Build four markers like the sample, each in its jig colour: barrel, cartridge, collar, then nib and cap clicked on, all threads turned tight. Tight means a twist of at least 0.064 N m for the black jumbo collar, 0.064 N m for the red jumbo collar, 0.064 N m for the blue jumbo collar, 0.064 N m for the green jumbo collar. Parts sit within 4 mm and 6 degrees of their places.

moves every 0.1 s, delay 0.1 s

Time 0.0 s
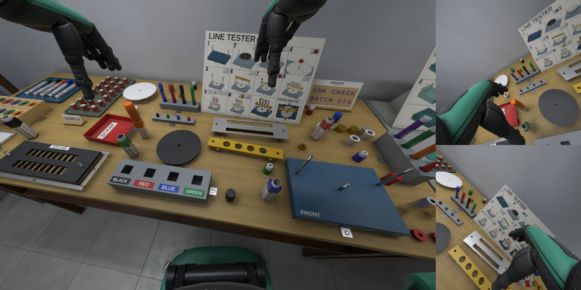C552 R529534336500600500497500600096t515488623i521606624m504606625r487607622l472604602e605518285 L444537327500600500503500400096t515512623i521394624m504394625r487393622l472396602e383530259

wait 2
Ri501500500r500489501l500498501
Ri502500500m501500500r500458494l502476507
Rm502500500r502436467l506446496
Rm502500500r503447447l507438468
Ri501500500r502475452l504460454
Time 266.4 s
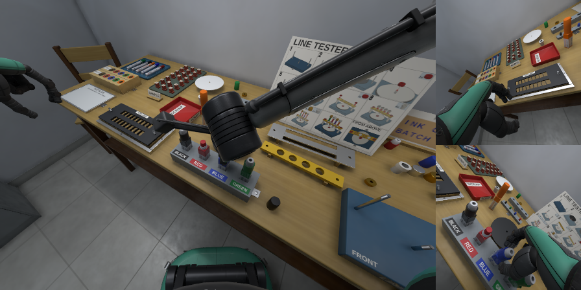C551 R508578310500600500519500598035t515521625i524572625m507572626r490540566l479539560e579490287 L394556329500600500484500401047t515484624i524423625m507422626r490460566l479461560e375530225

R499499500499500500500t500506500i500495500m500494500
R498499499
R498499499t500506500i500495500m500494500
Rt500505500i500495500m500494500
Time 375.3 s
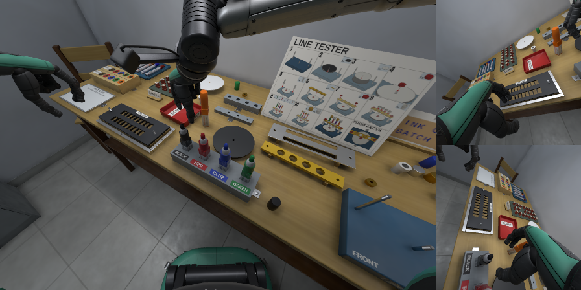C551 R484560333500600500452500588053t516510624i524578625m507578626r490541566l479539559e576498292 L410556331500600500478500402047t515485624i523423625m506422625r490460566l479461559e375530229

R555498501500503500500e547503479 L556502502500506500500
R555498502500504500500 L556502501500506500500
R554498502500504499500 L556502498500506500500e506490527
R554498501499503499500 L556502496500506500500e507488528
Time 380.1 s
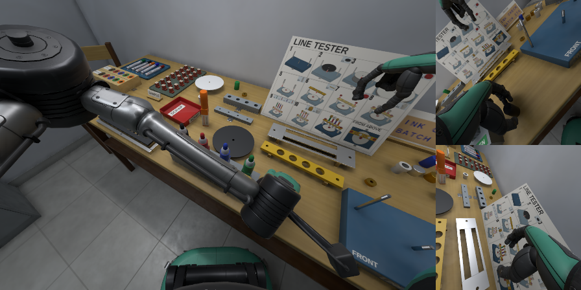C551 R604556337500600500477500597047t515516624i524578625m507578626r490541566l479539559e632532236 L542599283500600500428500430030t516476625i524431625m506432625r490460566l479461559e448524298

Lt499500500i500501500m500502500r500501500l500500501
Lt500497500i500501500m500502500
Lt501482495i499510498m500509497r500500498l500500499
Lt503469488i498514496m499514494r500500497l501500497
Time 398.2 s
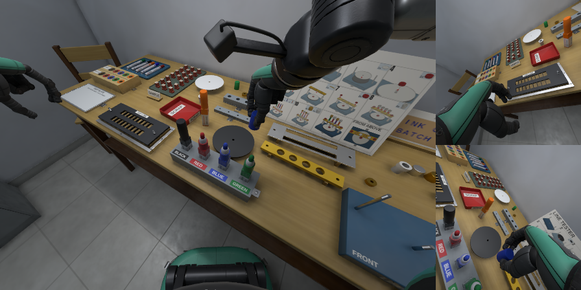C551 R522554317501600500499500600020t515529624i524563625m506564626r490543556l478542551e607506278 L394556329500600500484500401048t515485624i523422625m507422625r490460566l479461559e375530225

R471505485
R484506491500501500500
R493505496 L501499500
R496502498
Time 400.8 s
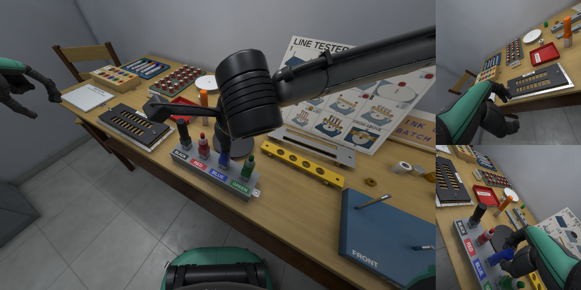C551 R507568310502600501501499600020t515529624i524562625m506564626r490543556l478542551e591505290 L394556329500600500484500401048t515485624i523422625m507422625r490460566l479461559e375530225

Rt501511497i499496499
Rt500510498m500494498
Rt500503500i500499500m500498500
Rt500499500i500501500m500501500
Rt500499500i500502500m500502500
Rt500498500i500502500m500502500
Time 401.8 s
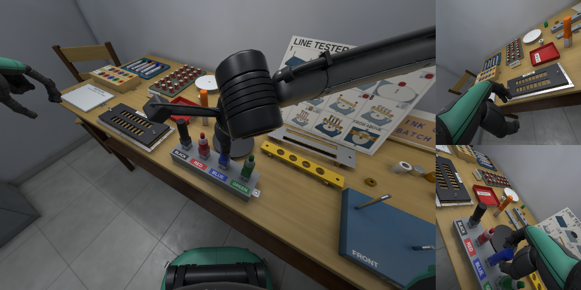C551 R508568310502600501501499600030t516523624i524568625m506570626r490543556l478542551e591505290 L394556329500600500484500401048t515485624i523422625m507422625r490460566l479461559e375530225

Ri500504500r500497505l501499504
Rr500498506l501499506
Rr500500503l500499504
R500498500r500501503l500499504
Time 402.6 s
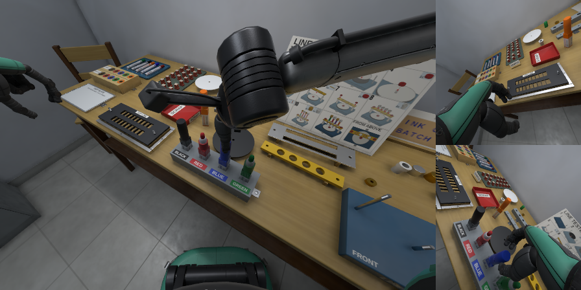C551 R507564311501600501501499600038t516520624i524573625m506573626r490541565l478539559e592504289 L394556329500600500484500401048t515485624i523422625m507422625r490460566l479461559e375530225

R501492514
R502498514
R502501510e502500499
R501500505e501499499
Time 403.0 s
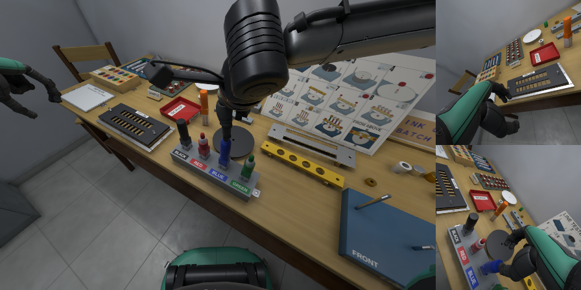C551 R508561317500600500501500600038t516520624i524573625m506573626r490541566l478539559e593504288 L394556329500600500484500401048t515485624i523422625m507422625r490460566l479461559e375530225

Re500500500
hold
hold
R500500500
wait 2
R500502500
R500504500
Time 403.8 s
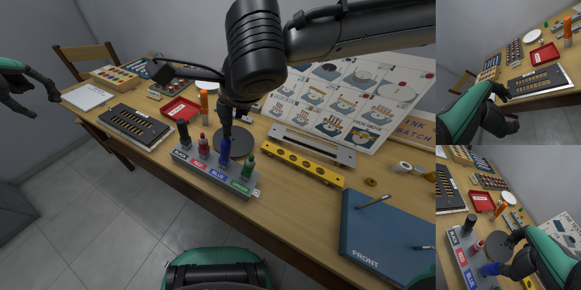C551 R508561317500600500501500600038t516520624i524573625m506573626r490541566l478539559e593504288 L394555329500600500484500401048t515485624i523422625m507422625r490460566l479461559e375530225

R500507500
R500508500
R500509499t499500500
R501512499
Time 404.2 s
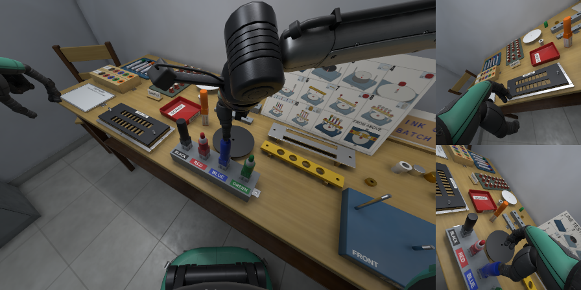C551 R508562318500600500501500600038t516520624i524573625m506573626r490541566l478539559e593505289 L394555329500600500484500401048t515485624i523422625m507422625r490460566l479461559e375530225

R501513500
R501514500
Rt499498501
R502514500
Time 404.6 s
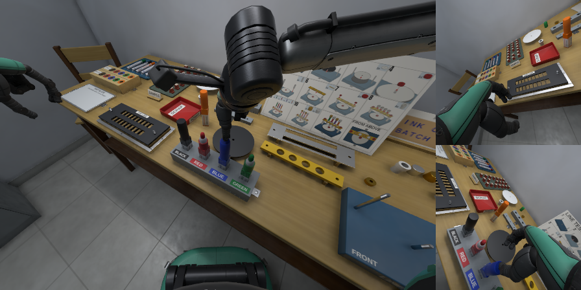C551 R508563318499600499501501600037t515521623i524573625m506573626r490541566l478539559e593505289 L394556329500600500484500401048t515485624i523422625m507422625r490460566l479461559e375530225

hold
R502514500501500499500t499497502
R502513500t499493502i500504500m500504500
R502506500t499492502
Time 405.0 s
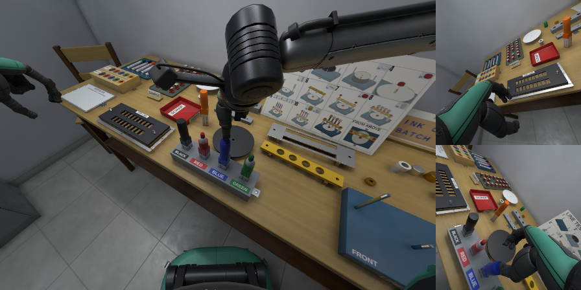C551 R508563318499600499501501600037t515521623i524573625m506573626r490541566l478539559e593506289 L394556329500600500484500401048t515485624i523422625m507422625r490460566l479461559e375530225

R504498500t499492501e501495497
R513489503502499499500e512495490
R525483505502498500500t500497500e525497481
R538486506501497500500t501502499e537506474
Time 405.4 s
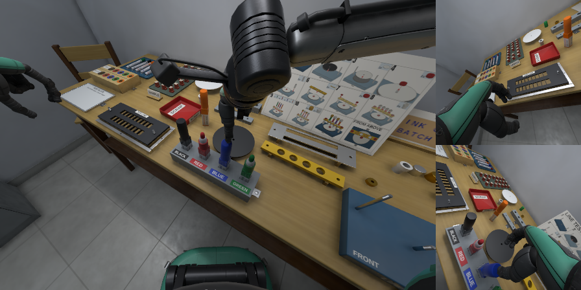C551 R510560318500600499501501600049t514513625i524577625m506577626r490541566l478539559e596504286 L394556329500600500484500401048t515485624i523422625m507422625r490460566l479461559e375530224

R547493508501496500500e543515468
R550498510501496500500t500503499
R551499511500497500500
R550499510500497500500
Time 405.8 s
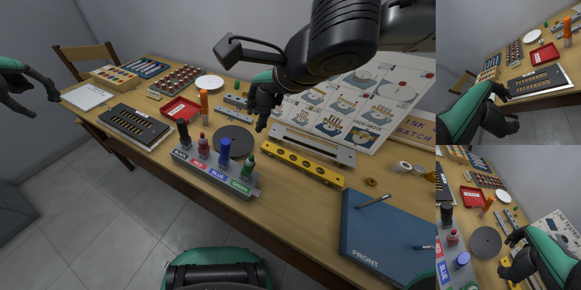C551 R529557322500600500495500600047t515515624i524577625m506577626r490541566l478539559e613510274 L394555329500600500484500401048t515485624i523422625m507422625r490460566l479461559e375530225

R550499509500496500500
R550499509500496499500
R550498510500496499500
R550498511500496500500
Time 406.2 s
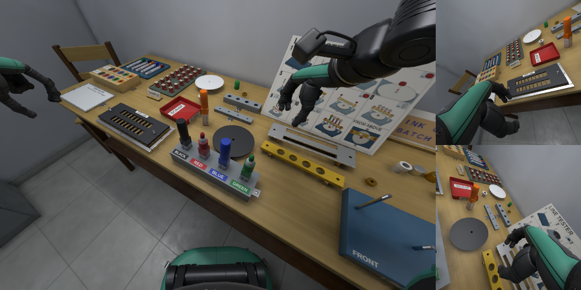C551 R551556326500600500490500599046t515516624i524577625m506577626r490541566l478539559e626520257 L394555329500600500484500401048t515485624i523422625m507422625r490460566l479461559e375530225

R550499510500496500500
R551499510500497499500
R551499510500497499500
R550499510500496500500
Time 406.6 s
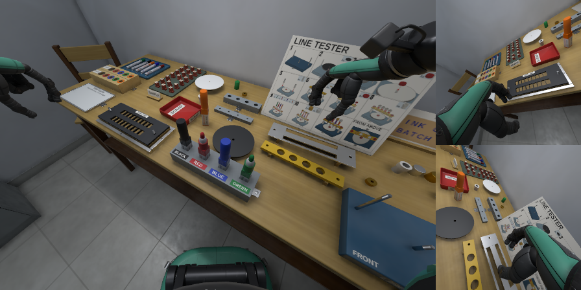C551 R573556331500600500484500599046t515516624i524577625m506577626r490541566l478539559e631527243 L394555329500600500484500401048t515485624i523422625m507422625r490460566l479461559e375530225

R549499510501496500500
R546499509501497500500
R541499508500497500500
R531499506
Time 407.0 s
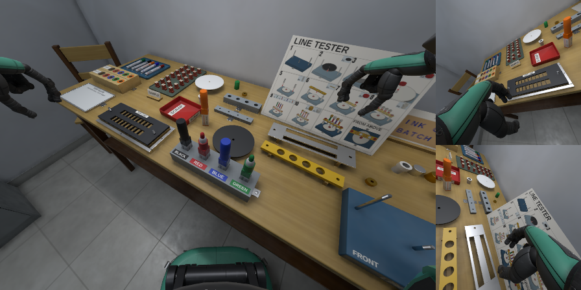C551 R594556335499600500479500598046t515516624i524577625m506577626r490541566l478539559e632531236 L394555329500600500484500401048t515485624i523422625m507422625r490460566l479461559e375530225

R521499504500498499500
R510499502
hold
R500500500
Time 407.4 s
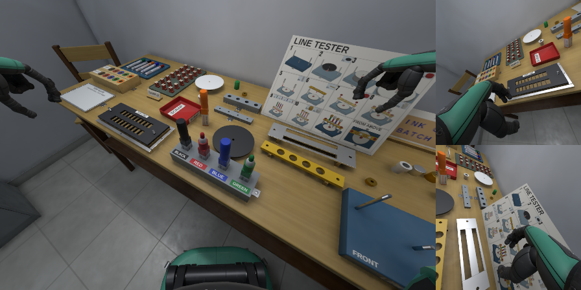C551 R604555337500600500476500597046t515516624i524577625m506577626r490541566l478539559e632531236 L394555329500600500484500401048t515485624i523422625m507422625r490460566l479461559e375530225

hold
hold
B500502495
B500504487
B500508478
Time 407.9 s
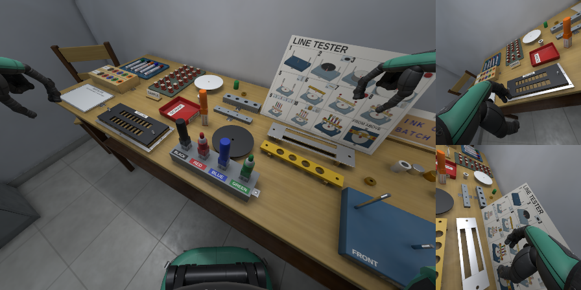C551 R604555337500600500476500597046t515516624i524577625m506577626r490541566l478539559e632531236 L394555329500600500484500401048t515485624i523422625m507422625r490460566l479461559e375530225

B500511470
B501514461
B501516453
B501519445
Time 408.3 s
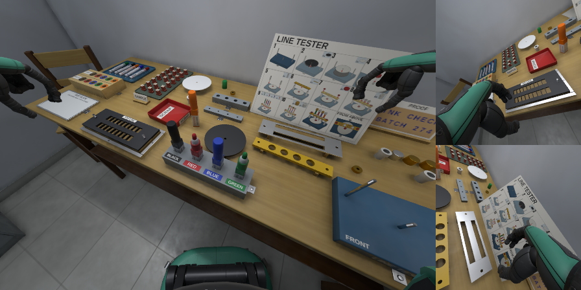C551 R604555337500600500476500597046t515516624i524577625m506577626r490541566l478539559e632531236 L394555329500600500484500401048t515485624i523422625m507422625r490460566l479461559e375530225

B501521439
B501523433
B501525429
B502527424
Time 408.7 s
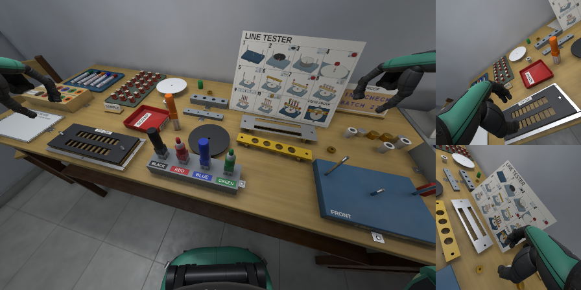C551 R604555337500600500476500597046t515516624i524577625m506577626r490541566l478539559e632531240 L394555329500600500484500401048t515485624i523422625m507422625r490460566l479461559e376530221

B502527421
B502528419
B502528419
B502528419
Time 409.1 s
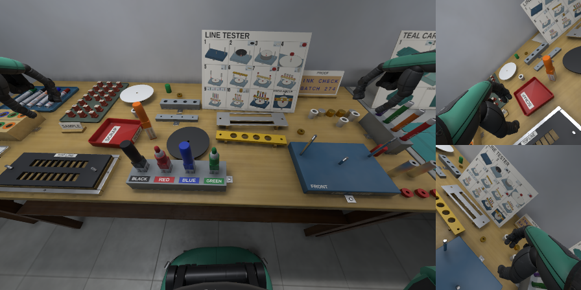C551 R604555337500600500476500597046t515516624i524577625m506577626r490541566l478539559e632531236 L394555329500600500484500401048t515485624i523422625m507422625r490460566l479461559e375530225

B502528420
B502527422
B502526425
B502524430
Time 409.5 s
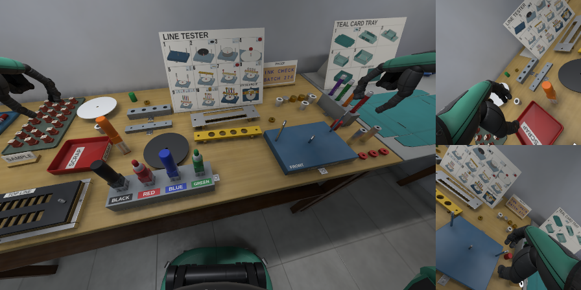C551 R604555337500600500476500597046t515516624i524577625m506577626r490541566l478539559e633531240 L394555329500600500484500401048t515485624i523422625m507422625r490460566l479461559e376530221

B502523435
B501521441
B501518447
B500515455
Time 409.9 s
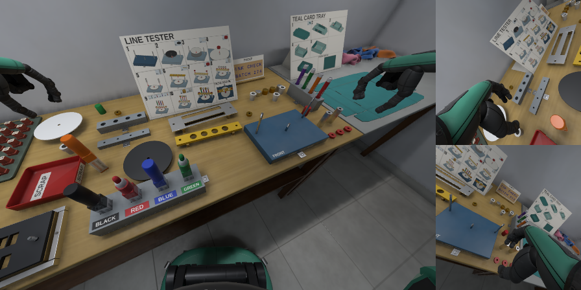C551 R604555337500600500476500597046t515516624i524577625m506577626r490541566l478539559e632531238 L394555329500600500484500401048t515485624i523422625m507422625r490460566l479461559e376530222

B500513463
B500510472
B501507481
B500503490
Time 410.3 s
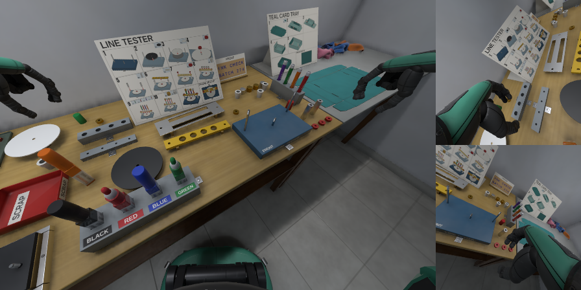C551 R604555337500600500476500597046t515516624i524577625m506577626r490541566l478539559e632531237 L394555329500600500484500401048t515485624i523422625m507422625r490460566l479461559e375530224

hold
hold
hold
hold
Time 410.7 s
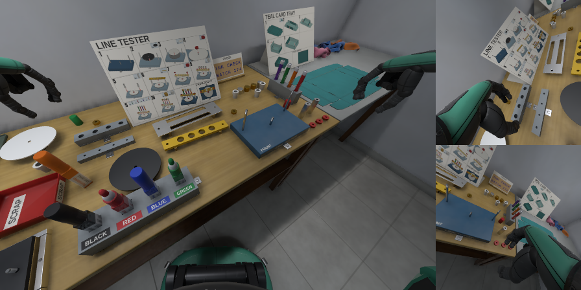C551 R604555337500600500476500597046t515516624i524577625m506577626r490541566l478539559e632531236 L394555329500600500484500401048t515485624i523422625m507422625r490460566l479461559e375530225

hold
L495505505500498500500
L489510511500496500500
L482516519500493500500
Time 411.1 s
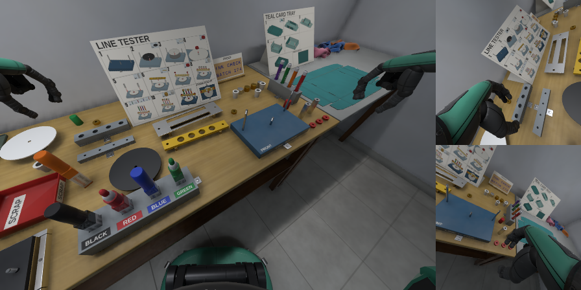C551 R604555337500600500476500597046t515516624i524577625m506577626r490541566l478539559e632531236 L393557330500600500486500401048t515485624i523422625m507422625r490460566l479461559e375530225

L475521525500491500500
L471525530500490500500
L469527532500489500500
L469528532501488500500
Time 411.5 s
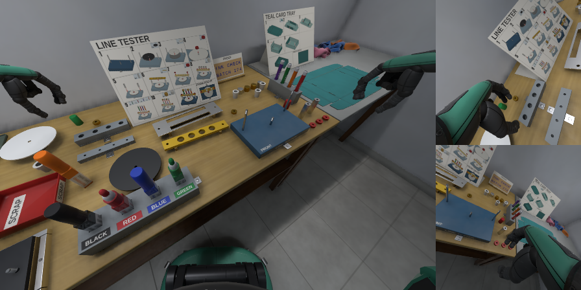C551 R604555337500600500476500597046t515516624i524577625m506577626r490541566l478539559e632531236 L382566341500600499499499400048t515485624i523422625m507422625r490460566l479461559e375530232

L468528532501488501500
L468528532501488501500
L469528532501488501500
L471526530500489501500
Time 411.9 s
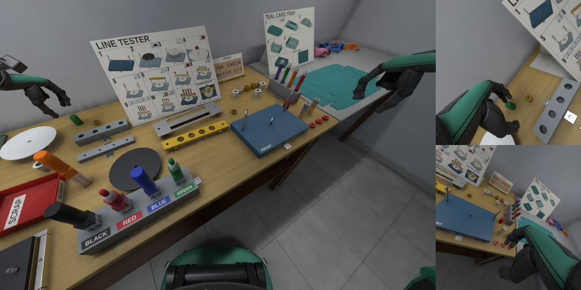C551 R604555337500600500476500597046t515516624i524577625m506577626r490541566l478539559e632531236 L368579355501600500516500401048t515485624i523422625m507422625r490460566l479461559e378531245

L475524526500490501500
L483519518501493501500
L491513510e506501512
L495507504501498500500
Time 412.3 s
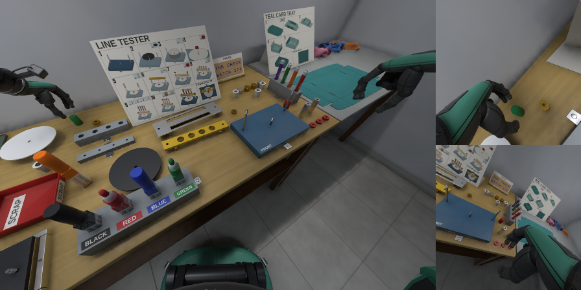C551 R604555337500600500476500597046t515516624i524577625m506577626r490541566l478539559e632531236 L359589364500600499528499404048t515485624i523422625m507422625r490460566l479461559e383534258

L498503502
hold
hold
hold
hold
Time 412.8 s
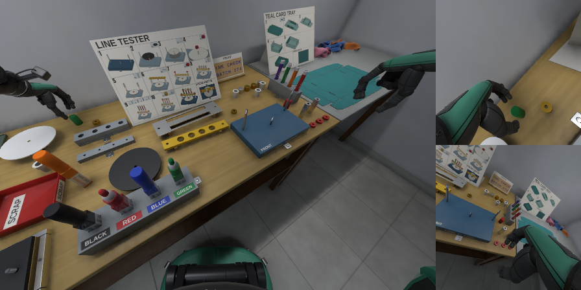C551 R604555337500600500476500597046t515516624i524577625m506577626r490541566l478539559e632531236 L359590365501600500529500404048t515485624i523422625m507422625r490460566l479461559e383533260

hold
L499505500
L498510500
L499515500
L500516500
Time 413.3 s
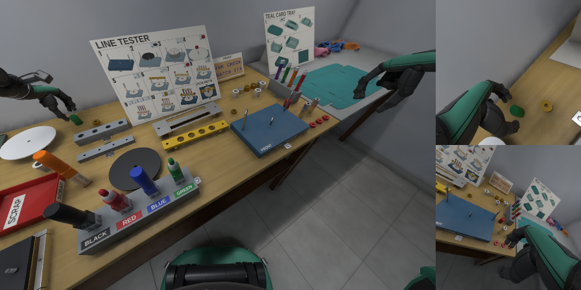C551 R604555337500600500476500597046t515516624i524577625m506577626r490541566l478539559e632531236 L358593365500600500529500404048t515485624i523422625m507422625r490460566l479461559e384534260

L500515500
L500511500
L500506500
hold
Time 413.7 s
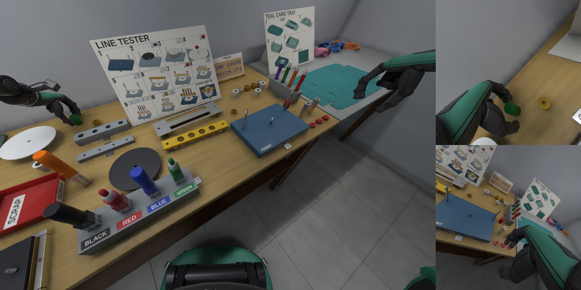C551 R604555337500600500476500597046t515516624i524577625m506577626r490541566l478539559e632531236 L358598365501600500529500404048t515485624i523422625m507422625r490460566l479461559e384536261

hold
Lt500497500i500502500m500502500
Lt500492500i500508500m500508500
Lt500488500i500511500m500512500
Lt499489500i500511500m500512500
Lt500496499i500501500m499502499
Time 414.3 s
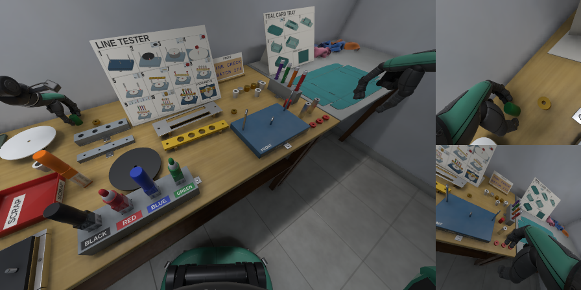C551 R604555337500600500476500597046t515516624i524577625m506577626r490541566l478539559e632531236 L358599365501600500529500404039t516480625i524426625m507427625r490460566l479461559e384537261

Lt501483495i499508498m499508497r500500498l500499499
Lt500497500i500503500m500502500r499500500l500500501
Lt501490498i500506499m500506499r500500499l500500499
Lt502476491i499513496m500512495r500499498l500500498
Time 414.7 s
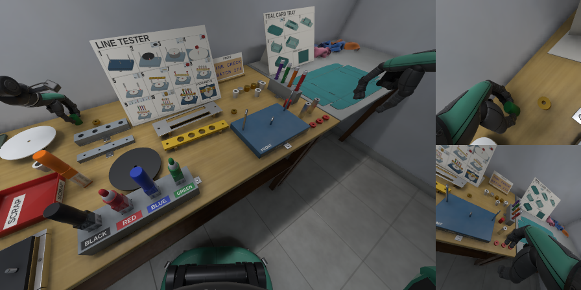C551 R604555337500600500476500597046t515516624i524577625m506577626r490541566l478539559e632531236 L358599365501600500529500404021t516470623i523433625m506435624r490460565l479461559e384537261

Lt505461480i497519493m499519491r500500497l501500497
Lt504464483i497518494m499516492r500500497
Li497519493m499518492r500500497l501499498
L500498500t504469486m499517492r500500497l501500498
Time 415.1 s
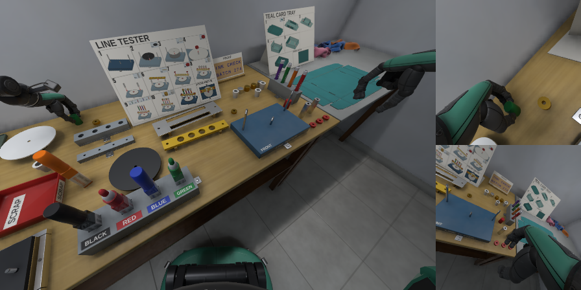C551 R604555337500600500476500597046t515516624i524577625m506577626r490541566l478539559e632531236 L358599365501600500529500404018t515468623i524434625m506436624r490460563l479461557e384537261

L500490500t504472488i498518494m500516493l500500498
L502480499500501500500t503477491i498515496m500513495r500500497l500500498
L509469494500506500500t503480493i498512496m500511496l500500498
L518463489500511500500t502484495i498511497m499510496r500499497l500499498
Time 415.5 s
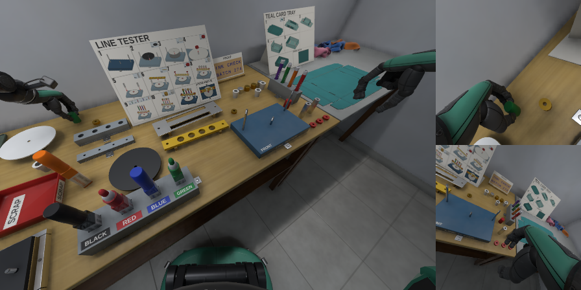C551 R604555337500600500476500597046t515516624i524577625m506577626r490541566l478539559e632531236 L358595365501600500529500404018t515468623i525434625m507436625r490460560l479461554e384535260

L525462485500515500500t502487496i498509497m499508497l500499498
L531464482500518500500t502488497i498508498m500506498
L535470479500519500500t502489497i498507498r499499499l500499499
L538475478500519500500t502485495i498509497m500507497
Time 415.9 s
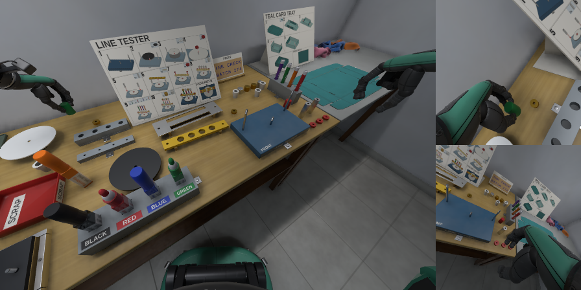C551 R604555337500600500476500597046t515516624i524577625m506577626r490541566l478539559e632531236 L368579360500600500508500400019t516470624i524435625m506437625r490459557l479460552e380532251

L541481477499519499500t502483494r499499499l500499499
L543486475499520499500t501481494i499511497m500509497r500499499
L545489474499520499500t502478493i499512497m500510497r500498499
L546491474499519499500t502475491i498514496m499511495
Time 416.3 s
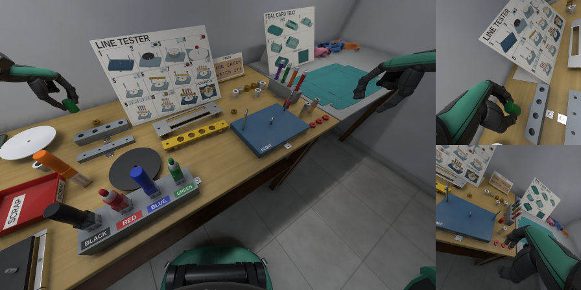C551 R604555337500600500476500597046t515516624i524577625m506577626r490541566l478539559e632531236 L383571351500600501484500401019t516470624i523435625m506437625r490458556l478459551e377531242

L546492474499519499500t502476492m499511495r500499500
L545492474500520499500t501480494i498512497m499510496
L545492474500520499500t501482495i499511497m500508497
L546493474499519500500t501484495i499510497m500507497
